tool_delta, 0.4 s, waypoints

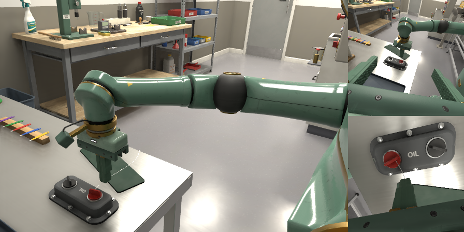R -142 413 548, 2 100 0, -86 1 51, 0. L -232 169 215, 28 31 91, 95 8 -32, 110. Camera 1312, 2 41 91, 100 -5 0

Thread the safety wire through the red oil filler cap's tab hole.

R508499500500501499500
